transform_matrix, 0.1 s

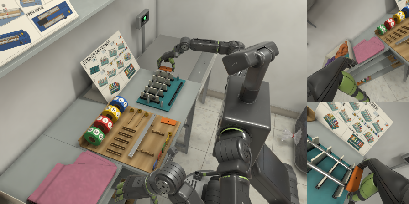R 477 -512 862, 0 0 -100, 100 -8 0, 81, tips 16 1 125, 23 98 126, 7 96 125, -10 42 59, -22 41 54. L 310 438 1020, -1 0 -100, -100 0 1, 96, tips 15 12 123, 21 -106 124, 4 -106 125, -13 -107 122, -28 -104 102. Base. Camera 147 783 1792, 23 -70 -68, -95 -31 0
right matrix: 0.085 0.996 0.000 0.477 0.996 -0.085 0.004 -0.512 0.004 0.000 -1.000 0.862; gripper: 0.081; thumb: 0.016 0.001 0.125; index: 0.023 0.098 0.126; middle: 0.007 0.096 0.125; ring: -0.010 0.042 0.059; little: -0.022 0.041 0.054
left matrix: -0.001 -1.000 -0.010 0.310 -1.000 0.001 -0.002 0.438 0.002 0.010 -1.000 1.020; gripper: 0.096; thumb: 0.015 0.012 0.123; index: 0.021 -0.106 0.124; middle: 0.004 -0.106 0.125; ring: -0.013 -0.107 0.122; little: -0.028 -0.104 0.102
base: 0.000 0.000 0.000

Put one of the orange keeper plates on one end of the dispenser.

right matrix: 0.076 0.997 0.008 0.478 0.997 -0.076 0.008 -0.512 0.008 0.008 -1.000 0.855; gripper: 0.066; thumb: 0.015 0.006 0.125; middle: 0.007 0.090 0.125; little: -0.021 0.041 0.053
left matrix: 0.000 -1.000 -0.010 0.310 -1.000 0.001 -0.002 0.438 0.002 0.010 -1.000 1.020
